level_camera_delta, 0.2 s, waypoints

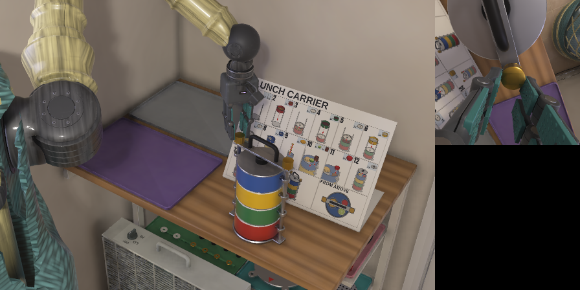R 68 856 1260, 0 100 1, -96 1 -27, 25. Base. Camera 1985, 1 59 81, 100 -2 0

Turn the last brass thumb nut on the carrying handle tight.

R508502499500553500497 B500500500
